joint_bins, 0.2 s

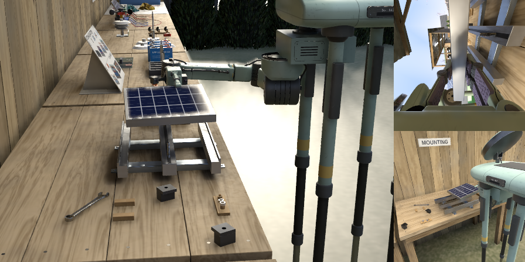R joints 98 84 -86 102 -10 91 5, 554 -131 160, -6 99 -9, 0 -9 -100, 25. Torso joints 610. Base. Camera 651 1702 599, -8 -95 -31, -100 9 -1

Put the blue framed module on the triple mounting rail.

128 128 128 128 128 128 128 3 128 128 145 128
